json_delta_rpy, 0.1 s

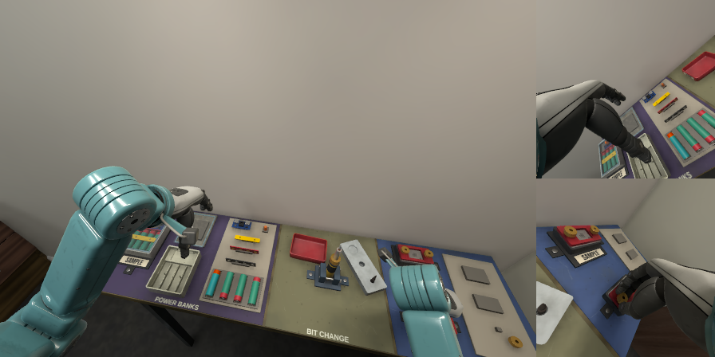R 359 -294 840, 0 0 -100, 21 -98 0, 10, tips 6 35 123, 25 56 124, 6 64 126. L 387 214 1002, -1 0 -100, -100 0 1, 96, tips 15 12 123, 21 -106 124, 4 -106 125. Base. Camera 136 15 1411, 72 13 -69, 18 -98 0

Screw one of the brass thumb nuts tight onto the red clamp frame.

{"right": {"grip": 0.15, "thumb": {"thumb_x": -0.4, "thumb_y": -1.5, "thumb_z": 0.1}, "index": {"index_x": 0.1, "index_y": 1.4, "index_z": 0.0}}}
